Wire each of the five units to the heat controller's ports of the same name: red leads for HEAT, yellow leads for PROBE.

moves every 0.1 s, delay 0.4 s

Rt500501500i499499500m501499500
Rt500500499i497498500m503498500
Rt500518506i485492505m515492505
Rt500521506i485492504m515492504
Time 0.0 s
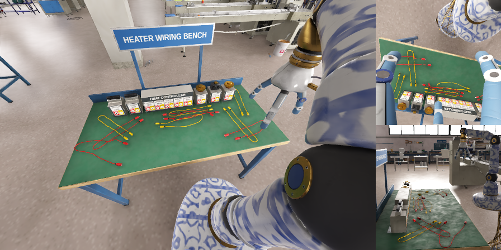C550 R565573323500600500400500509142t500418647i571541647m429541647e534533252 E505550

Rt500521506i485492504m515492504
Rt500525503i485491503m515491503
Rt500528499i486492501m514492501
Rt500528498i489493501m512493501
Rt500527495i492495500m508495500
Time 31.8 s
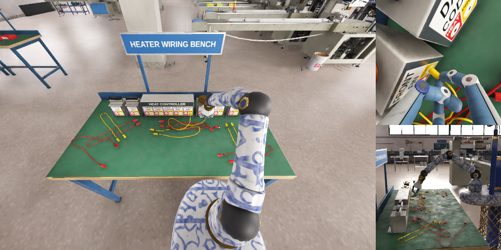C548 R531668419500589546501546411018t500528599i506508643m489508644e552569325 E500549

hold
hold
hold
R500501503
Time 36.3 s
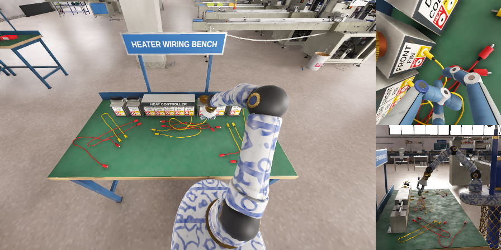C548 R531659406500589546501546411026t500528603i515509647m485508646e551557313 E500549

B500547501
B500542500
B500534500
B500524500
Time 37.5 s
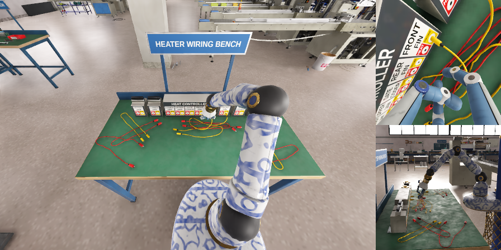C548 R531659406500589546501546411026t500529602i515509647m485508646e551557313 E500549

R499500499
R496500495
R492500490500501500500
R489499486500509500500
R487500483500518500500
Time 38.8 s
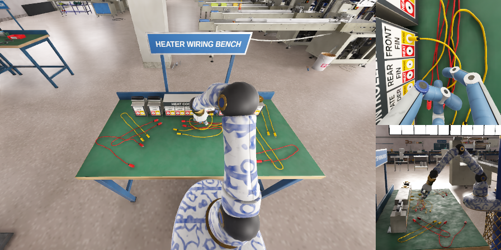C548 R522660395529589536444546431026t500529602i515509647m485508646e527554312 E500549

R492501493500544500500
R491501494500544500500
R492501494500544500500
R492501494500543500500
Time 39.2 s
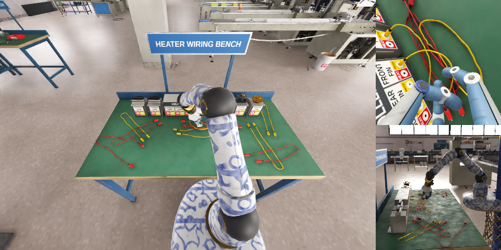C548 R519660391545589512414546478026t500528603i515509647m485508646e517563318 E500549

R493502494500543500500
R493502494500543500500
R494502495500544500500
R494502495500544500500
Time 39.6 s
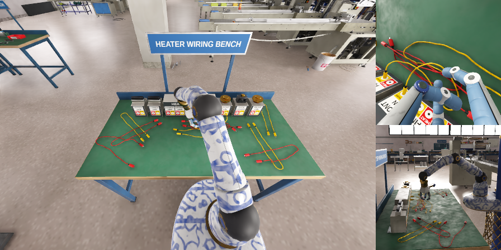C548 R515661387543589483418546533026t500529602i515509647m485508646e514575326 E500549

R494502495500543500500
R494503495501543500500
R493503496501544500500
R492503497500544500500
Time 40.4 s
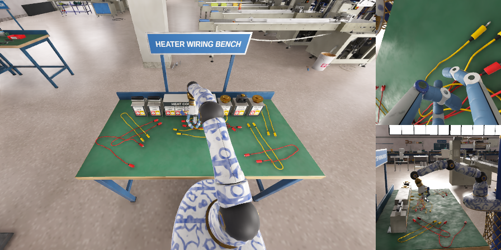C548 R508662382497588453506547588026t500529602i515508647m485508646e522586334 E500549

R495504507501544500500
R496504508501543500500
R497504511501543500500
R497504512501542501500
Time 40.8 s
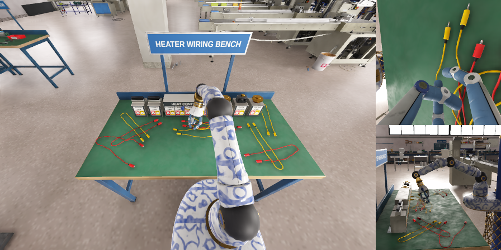C548 R504664384470588464557547568026t500529602i515508647m485508646e528578331 E500549

R497504512501538501500
R497504512501533500500
R497504513501527499500
R497503513501520500500
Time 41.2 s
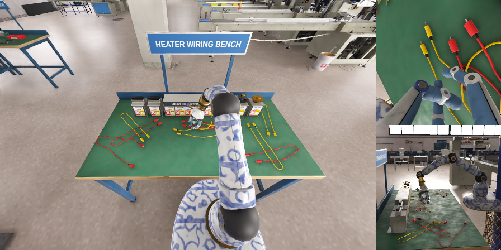C548 R502666389455588488585547522026t500528603i515508647m485508646e530570326 E500549

R497503513500511500500
R498503511
R498502506
hold
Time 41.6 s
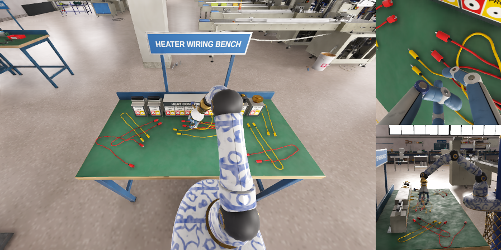C548 R500668395453588507587547487026t500529602i515508647m485508646e528566324 E500549

R500500500
hold
hold
R497502500
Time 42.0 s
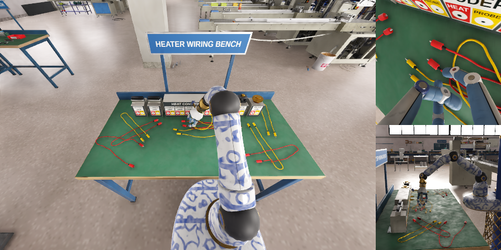C548 R500668398454588508587547484026t500528603i515508647m485508646e527568325 E500549

R494505500501500500500
R491511500
R491515500
R493516500
R497515500
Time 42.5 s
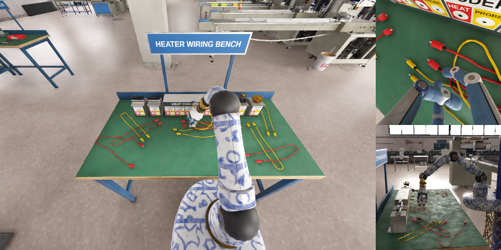C548 R499670398454588508587547484026t500529602i515508647m485508646e527569325 E500549

R499511500
R500507500
Ri501504502m500504502
Ri502507503m499508503
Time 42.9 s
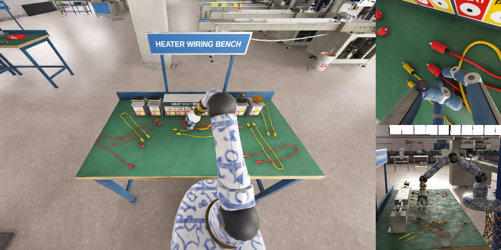C548 R496676398454588509587547484025t500529602i515508646m485508646e526572327 E500549

R499505499i503511504m499511504
Ri504514504m498514504
Ri491502500m510503500
Ri486496493m514495493
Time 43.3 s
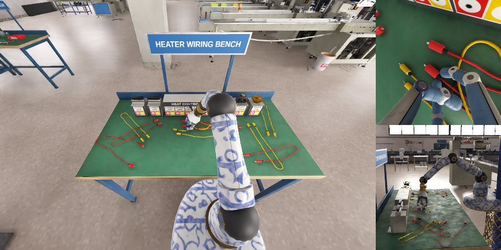C548 R496677399454588509587547484022t500528603i514505645m486505645e526572328 E500549

hold
Ri492500496m506499496
Ri493504498m506502498
Rt500500499i494504499
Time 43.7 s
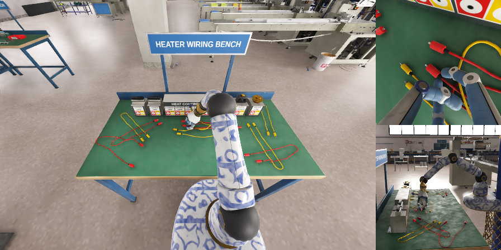C548 R496677399454588509587547484017t500529602i510505645m492505645e526572328 E500549

Rt500499498m505503499
Ri495504499
Rt500500499
hold
hold
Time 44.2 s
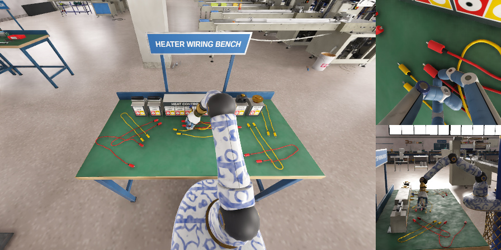C548 R496677398454588509587547484015t500528601i509503643m492503643e526573328 E500549

R499495500
R500487500500501500500
R503474500500504500500t500499498i493501497m506500497
R509463499500508500500i491498496m509497495
R524461499500516500500t500499499i490497495m510496494
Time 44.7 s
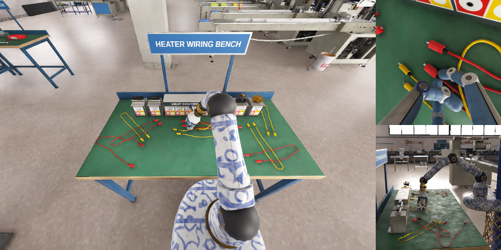C548 R496677398454588509587547484016t500528601i510505644m492505644e526572328 E500549

R539466499500523501500i489497495m511496494
R550476499500528501500t500500501i489498494m512497493
R553485499500531500500
R553492500500533500500
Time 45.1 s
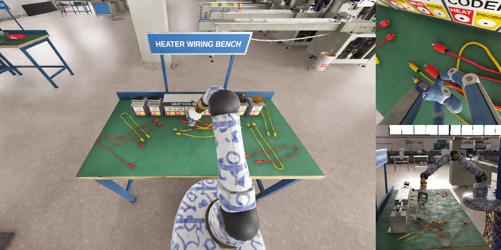C548 R500664398455588515584547474016t500527599i509505644m492505644e527563321 E500549

R553496500500534500500
R552500500500534500500
R552502501500534500500
R552504503500533500500
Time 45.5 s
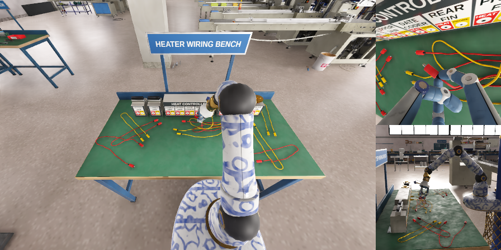C548 R522656398465588533565548441015t500527600i509504644m492504643e531554313 E500549

R552507506500531499500
R547513510500526499500
R539517514500521499500
R525521516500515499500
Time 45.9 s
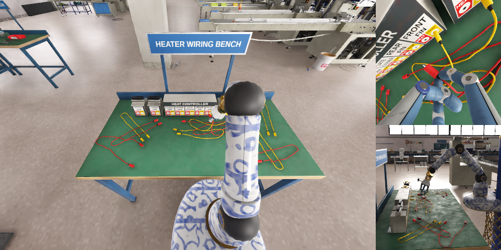C548 R544657399483588545529548417015t500527600i509504644m492504643e533552310 E500549

R512522517500509499500
R503519514501504499500
R500513510
hold
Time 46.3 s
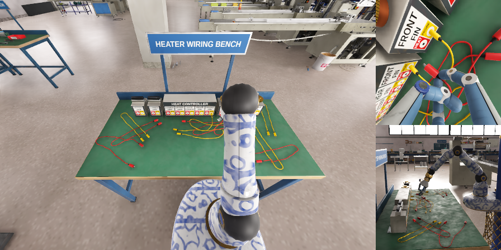C548 R561664404498588548502548412015t500527600i509504644m492504643e533559317 E500549

R500502501500500500500
hold
hold
R501499502499499500500
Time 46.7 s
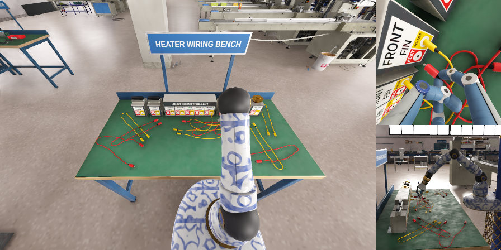C548 R562670409501588548499548412015t500527600i509504644m492504643e533564322 E500549

R502500505
R502501509497498500500
R502501510496498500500
R502500508497498500500
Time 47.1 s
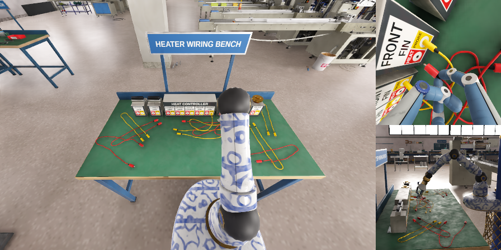C548 R562670409500588548499548412015t500527600i509504644m492504643e533564322 E500549

R501500505
hold
R499499501
hold
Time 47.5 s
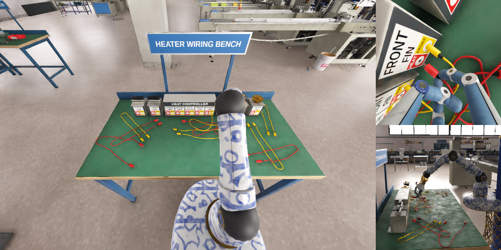C548 R563670412499590544501544410015t500527600i509504644m492504643e532568325 E500549

hold
R500499502
R499499504
R499499505499500500500
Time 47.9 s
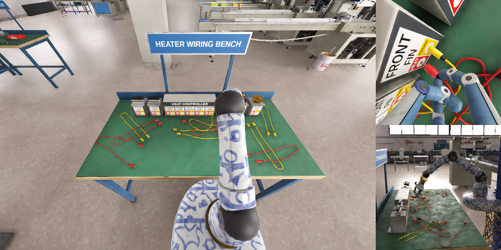C548 R563670413499590544502544410015t500527600i509504644m492504643e532569326 E500549

R500500505
R500500505
hold
R500499503
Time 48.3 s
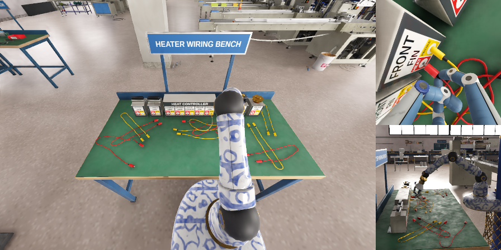C548 R563670414499590543502543410015t500527600i509504644m492504643e531570326 E500549

hold
hold
hold
R501499504501500500500
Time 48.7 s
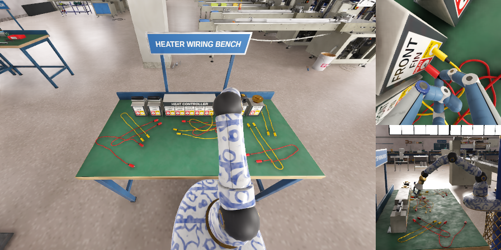C548 R563670416499590543501543410016t500527600i509506644m492506644e531571327 E500549

R501499506502501500500
R500498508503502500500
R500498509
R500498510
R500499511t500501502
R500499510
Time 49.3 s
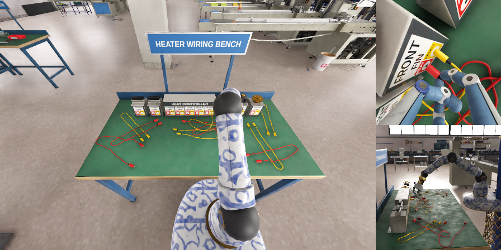C548 R563670417499590544501544410018t500527600i509508644m492507644e531571328 E500549

R500498510502500500500t500500499
R500499509i489490493m511490492
R500499509i489490494m512490493
hold
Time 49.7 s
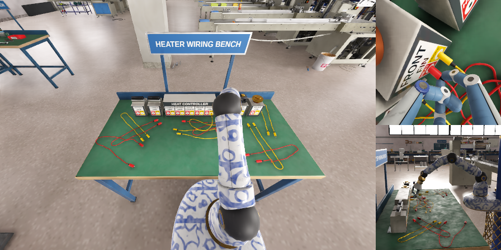C548 R563669419499590545500545410021t500528601i510511644m492511644e531573329 E500549

hold
hold
R500501504
R500502500
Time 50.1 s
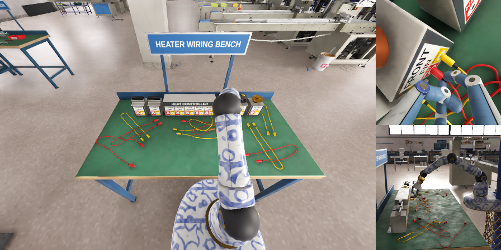C548 R563669420499589545500545411024t500528599i509514645m492514644e531573329 E500549

R500502497
R500503495
R500502494
R500501494i489496494m512496493
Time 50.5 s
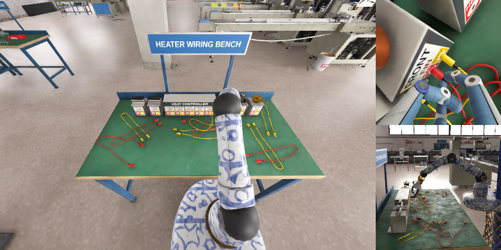C548 R563669419499589545500545411022t500528599i510513645m492512644e531572328 E500549

Rt500500499i488499494m512499494
R500500498
Rm512500494
Rt500500501i487500494
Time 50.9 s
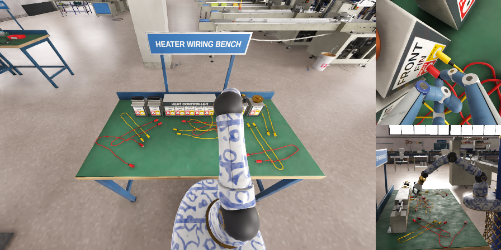C548 R563670417499589546500546411015t500527599i510505644m493504643e532570327 E500549

Rt500500502i505503499m495503499
Ri506503499m494503499
Rt500501502i506504499m494504499
Rt500501502i507504500m494504500
Ri503502502m495503502
Rt500499498i499500502m498501503
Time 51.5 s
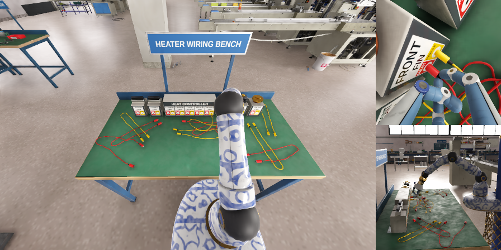C548 R563670416499589546500546411019t500528600i512506643m490506642e532570326 E500549

Ri497499501m501499502
Ri498499502m502499502
Ri499500502m501500502
hold
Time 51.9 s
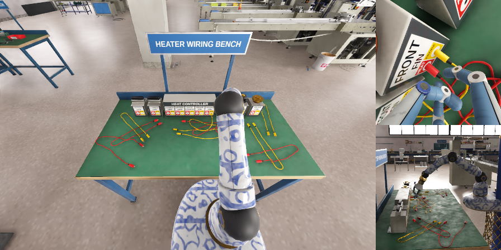C548 R563670416499589546500546411028t500528601i517509644m484509644e532570326 E500549

hold
Rt500501501
Rt500501502
R500499499
R500496496t500500502
R499491492
R493485486501498500500t500500501
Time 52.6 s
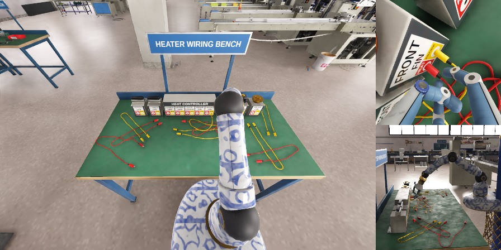C548 R563670416499589546500546411026t500528600i515509647m485509647e532570326 E500549

R484482482502495500500
R470485481504488500500
R459490483506481501500e508476478
R454495485508476502500e518482482
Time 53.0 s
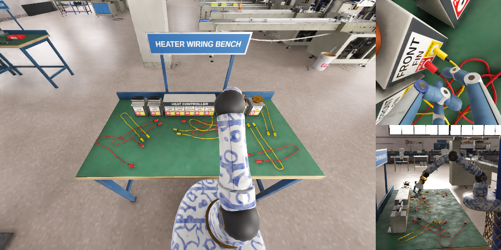C548 R562666413499588547501547412026t500528602i515509647m485509646e531566323 E500549

R452498488509473504500e524488487
R452500491510471505500
R452501493510470506500
R452503494509471507500
